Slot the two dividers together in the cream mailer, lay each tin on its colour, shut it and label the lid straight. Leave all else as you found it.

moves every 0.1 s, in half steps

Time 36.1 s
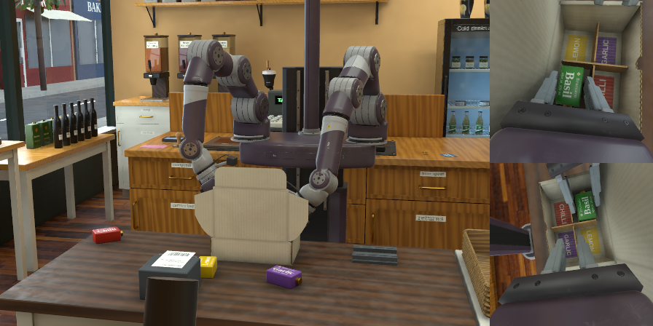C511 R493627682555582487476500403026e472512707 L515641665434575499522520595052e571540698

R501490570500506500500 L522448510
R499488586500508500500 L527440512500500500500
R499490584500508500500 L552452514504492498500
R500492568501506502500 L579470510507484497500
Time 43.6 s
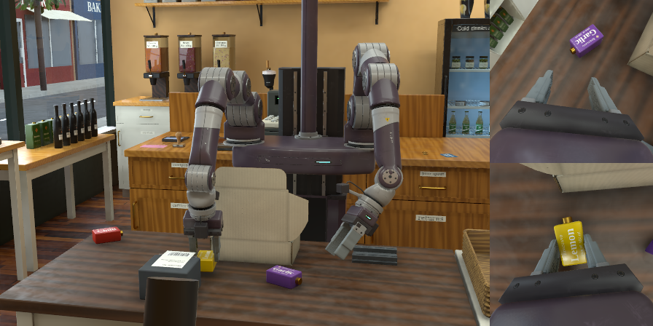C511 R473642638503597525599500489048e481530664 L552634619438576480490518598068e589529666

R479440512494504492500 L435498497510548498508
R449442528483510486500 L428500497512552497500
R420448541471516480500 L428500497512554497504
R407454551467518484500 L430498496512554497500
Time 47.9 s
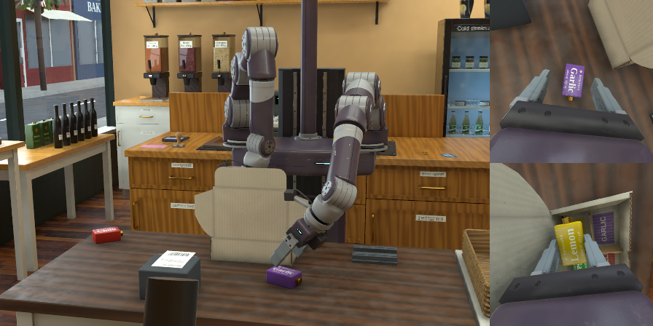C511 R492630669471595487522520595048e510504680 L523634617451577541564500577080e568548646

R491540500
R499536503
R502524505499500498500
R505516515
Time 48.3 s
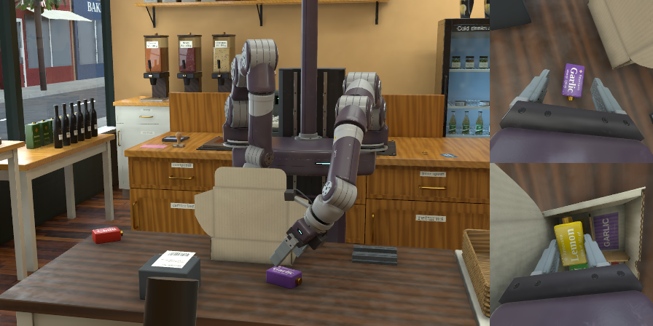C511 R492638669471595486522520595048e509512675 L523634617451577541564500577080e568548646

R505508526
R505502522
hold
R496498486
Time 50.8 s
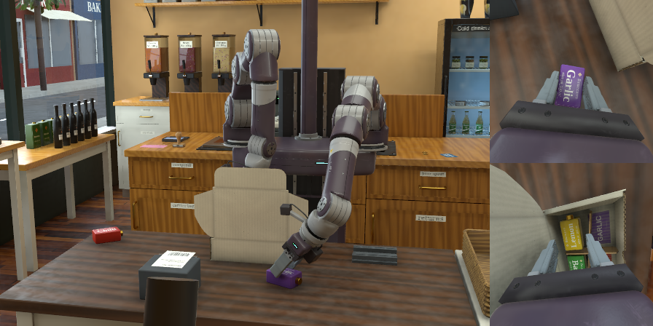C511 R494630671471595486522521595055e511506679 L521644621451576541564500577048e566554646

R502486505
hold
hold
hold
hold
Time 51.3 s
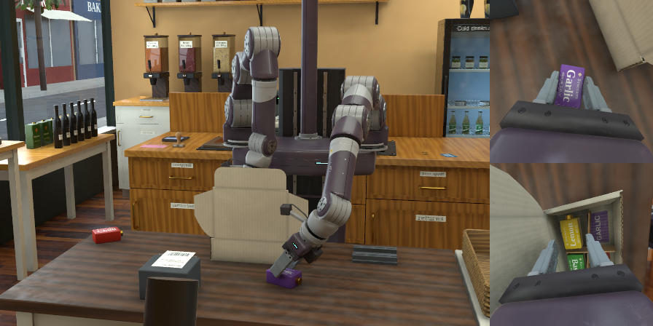C511 R495629671471595486522521595055e511504680 L521644621451576541564500577048e566555646

R488488517500506500500 L498490505
R477480532500510500500 L499472507500498500500
R479480536498510501500e484482523 L508450507
R485484531498508501500e487488519 L525440511500496500500
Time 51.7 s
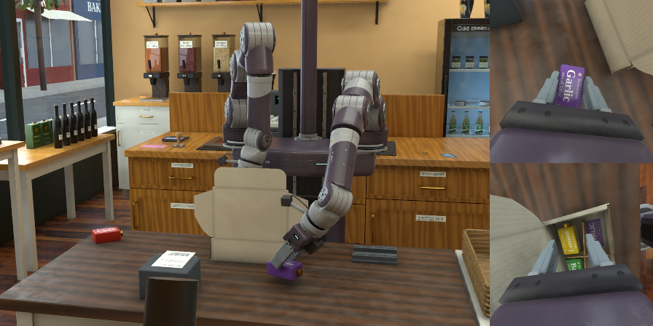C511 R491626677470595488528521594055e509501684 L522638622450577540563500578048e567548648

R492490517500506500500e493494508 L560450521500488500500
Re497500499 L590462529500482500500
L606468535503478501500
L606472535504480498500
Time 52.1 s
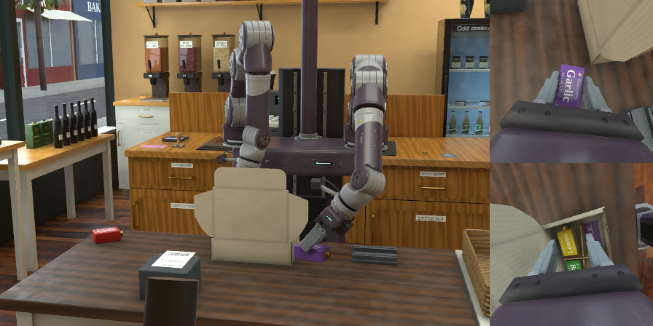C511 R490625678470595489530521593055e508500685 L542629629444576532550501587048e579533653

L596474533502482499500
L579476530502484499500
R499500503 L561482523502488499500
L542486516502492499500
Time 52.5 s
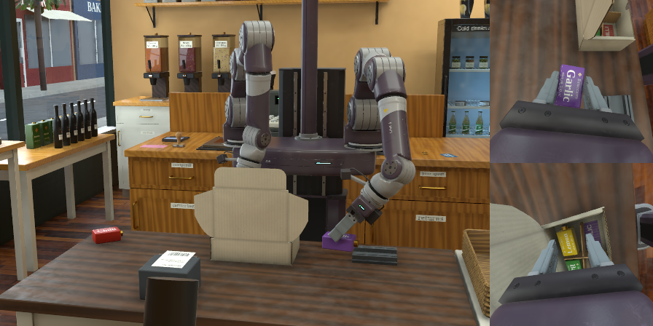C511 R490625678470595489530521593055e508500685 L557625634440576526540500592048e591525658

L521492508
hold
hold
hold
hold
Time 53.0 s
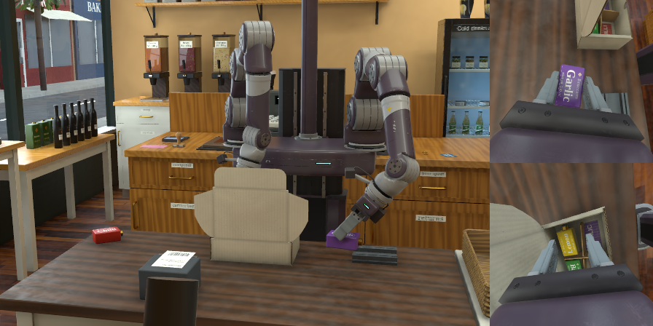C511 R490625678470595489530521593055e508500685 L559625634441576526539499592048e592524659

B494496500
B482489500
B470482500
L495492513497500499500 B461476500
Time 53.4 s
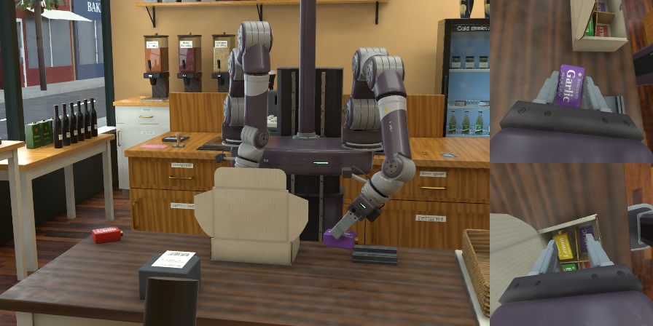C511 R488625685470595489530520593055e505500693 L557625641440576526539499592048e590523667

B454471499
B451469499
B452470500
B456473500
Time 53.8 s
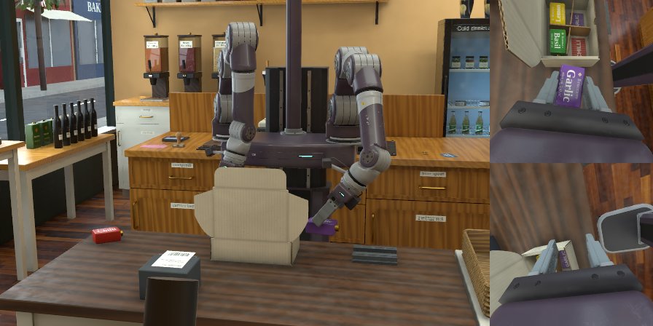C511 R479625710470595488530521593055e497500717 L548624666441576525540500592048e581523690

B462477500
B472482500
B483489500
hold
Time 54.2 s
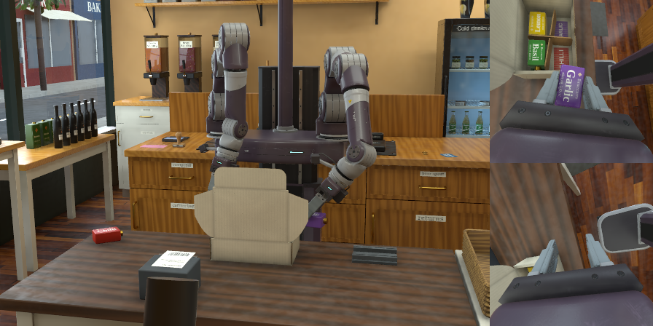C511 R474625725470595488530521593055e492500731 L543624681441577525539500592048e576523705

hold
hold
hold
hold
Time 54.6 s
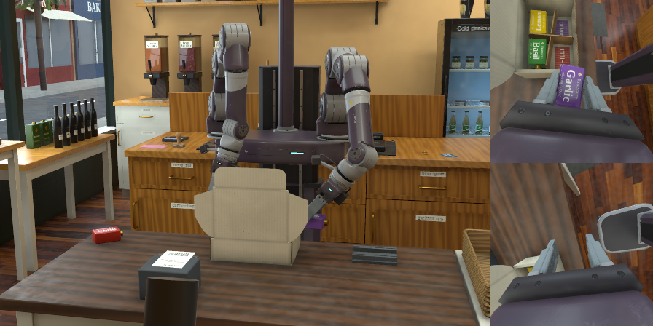C511 R475625723470595489530521593055e492500731 L544625679441576526540500592048e576524705

hold
hold
hold
R473504494495506489505 L474498501502498499500
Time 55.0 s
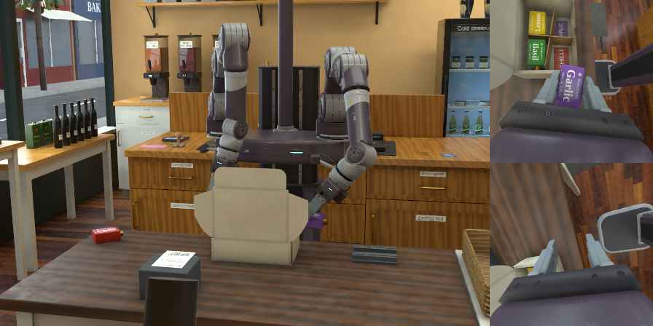C511 R474625724470595489530521593055e492500731 L543625680441576526540500592048e576523705

R445508490488512479510 L446498502502494499500
R427508489485514476500 L426496505502492499500
R422508487484514474500 L417494505504490500500
R419508486483512477505 L416496503504490500500
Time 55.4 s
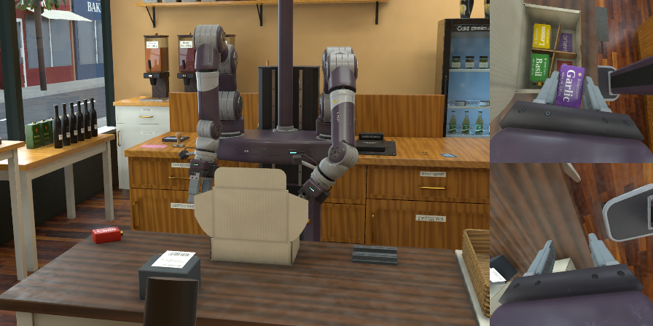C511 R460627721486597481543524587065e470501738 L529625681441576525535496594048e568523705

R414508484484504483500 L412496500504488500500
R408508480483494488506 L408496500504488500500
R401510479489482494500 L410496501504490500500
R396510483496470506503 L420496503503490501500
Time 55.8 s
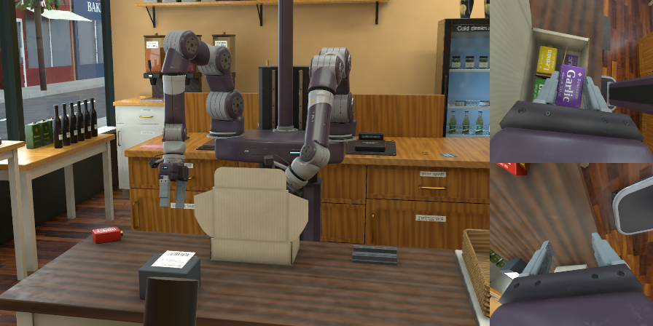C511 R440630717498595470543528586076e448505743 L509625681440576523527492596048e557524706

R405510488507462521500 L439496501503492501500
R423506491517460532500 L461496502503494501500
R439502492522464538500 L484496503
R452498495522470538500
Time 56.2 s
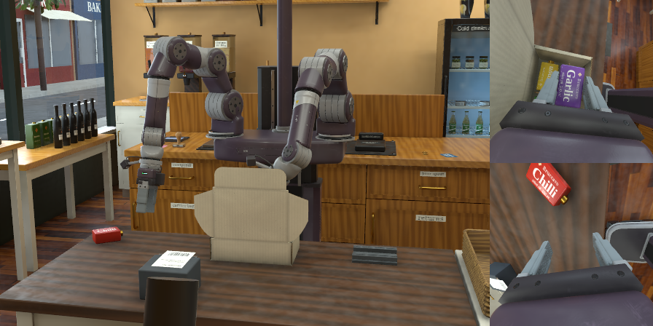C511 R421633715486597478511524597079e445510744 L499625681439576522523491597048e551525707

R454498496524470539500
R447500495526470543500
R438500493523470547500
R431498489520468548500e518552501
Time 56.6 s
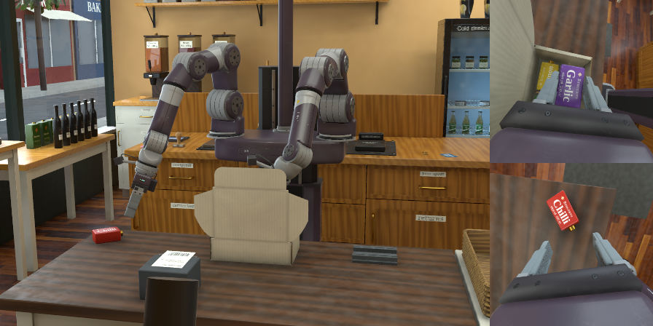C511 R408633714460591490485504599079e457524752 L499625681439576522523491597048e551525707

R428498482507470541500
R425500475494470531500
R434500480488472523500
R452502487490478516500
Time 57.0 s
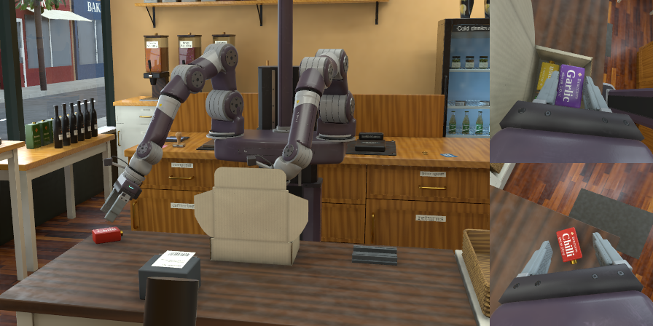C511 R392634711443580479464498593079e454532753 L499625681439576522523491597048e551525707

R472500491493484508500
R493498494
R504498498499498503500
hold
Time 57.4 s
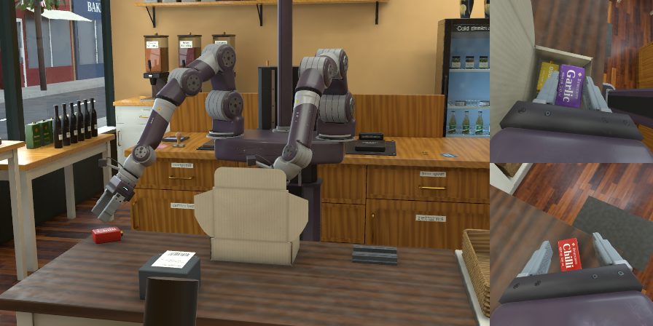C511 R387634710442577473458500591079e452534754 L499625681439576522523491597048e551525707

hold
hold
hold
hold
R504498500
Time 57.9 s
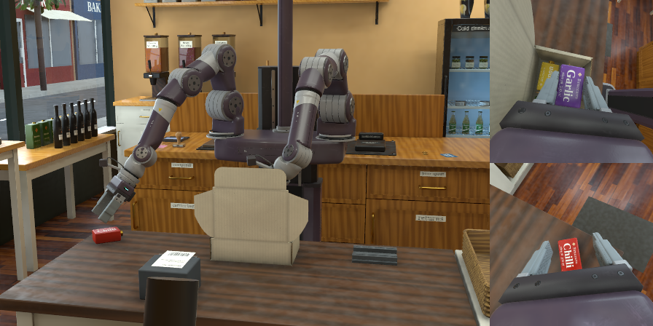C511 R388634709442577473458500591079e452534754 L499625681439576522523491597048e551525707

hold
hold
L500498504
L482504519498498501500
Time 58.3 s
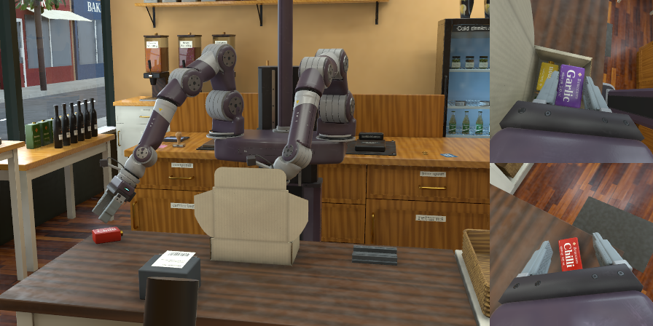C511 R388634709442577473458500591079e453534754 L498625681439576521523491597048e551525707

L463512534498496501500
L467530533
L481544522500498500500
R503496501 L495546509
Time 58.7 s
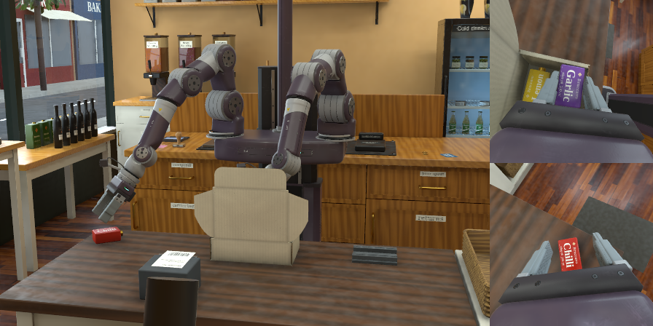C511 R388634709442577473458500591079e453534754 L492633687439577520521491597048e546529709

L502536499
L503526492
L502522486
L501516488503500497504
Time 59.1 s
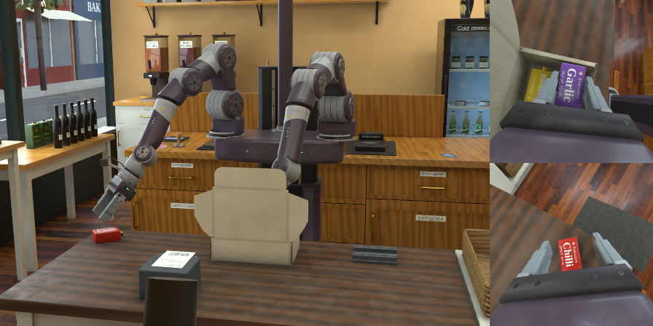C511 R388634710442577473458500591079e453534754 L491636685438576520521492597048e546534707

hold
L508510512
L510510526
L509512525
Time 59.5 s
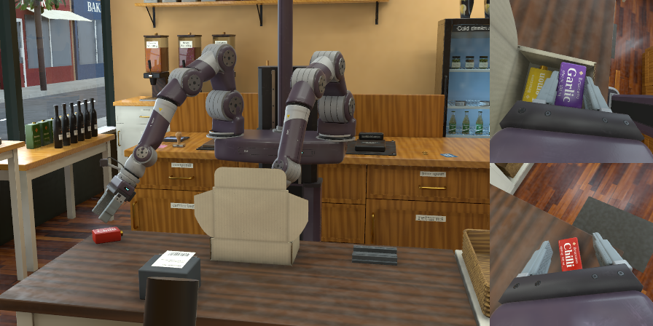C511 R388634709442577473458500591079e453534754 L492636686438576519521493598048e546533708

L505518515
L503530507504500498500
L503544507
L505556511
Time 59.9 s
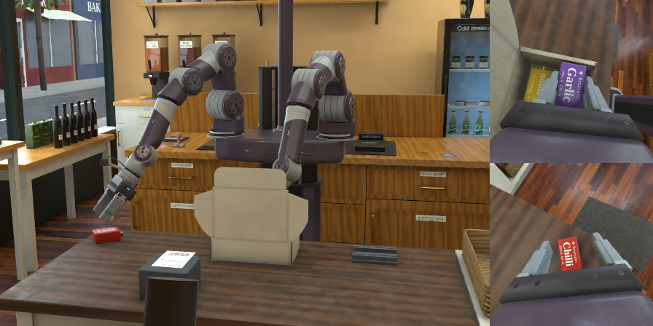C511 R388634710442576473458500591079e453534754 L492637685437576515521498598048e546534708

L500500496500500500500
hold
hold
L503502503
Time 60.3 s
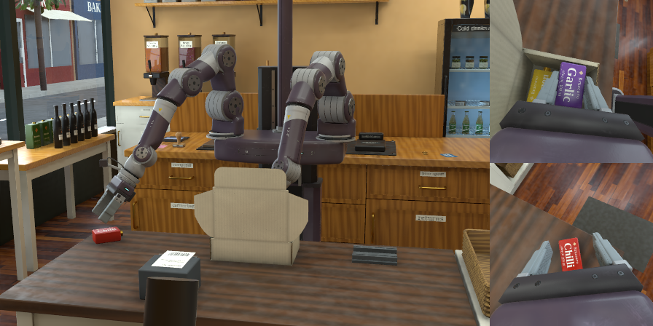C511 R388634709442577473458500591079e453534754 L491636684437576516521497598048e546534708

hold
hold
L503500503
hold
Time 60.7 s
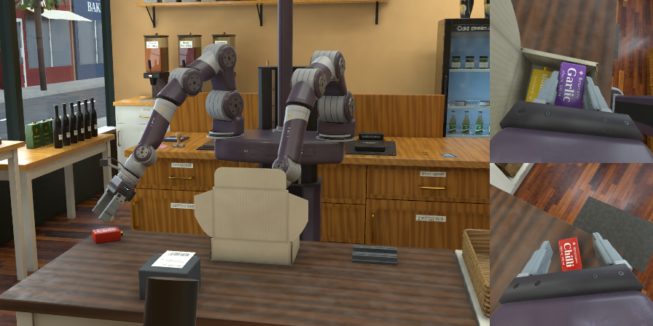C511 R388634709442577473458500591079e453534754 L491636685437576516521497598048e546534708

L504496505508500499500
L509490509514500496500
L510488513520500495500
L507492516524500496500
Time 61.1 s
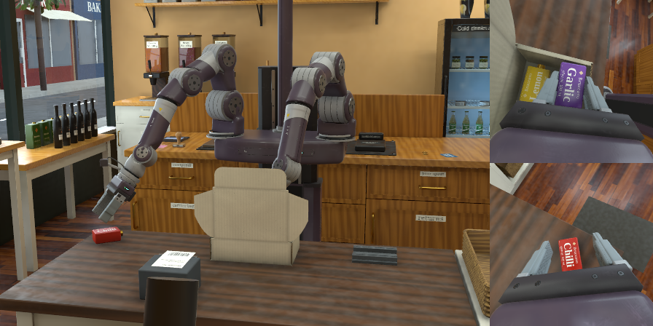C511 R388634709442577473458500591079e453534754 L493635687440576525521484597048e546533707

L507496515522500495500
L505496511516500497500
L503496507510500498500
hold
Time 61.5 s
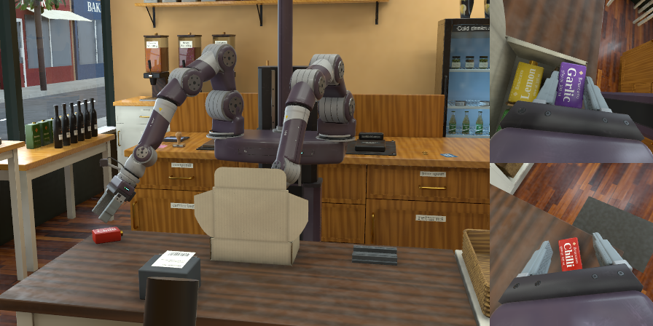C511 R388634709442577473458500591079e453534754 L493634689442574533520473594048e545534704

hold
hold
hold
L500502500501500502500
L500506500
